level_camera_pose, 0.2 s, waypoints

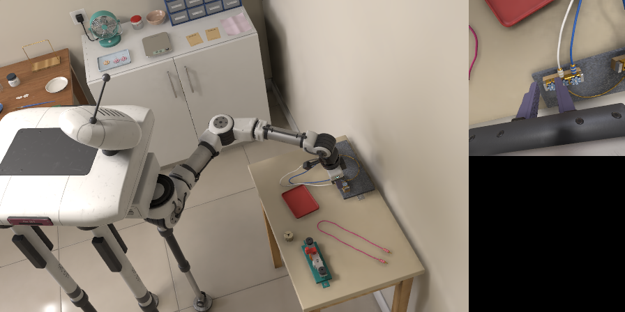R 140 1551 1186, 20 98 3, -19 0 98, 26. Base. Camera 1623, -12 75 66, 99 16 0
R535888546520598503481500598026 B500500500

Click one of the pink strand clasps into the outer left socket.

R539886535535594505495497600040
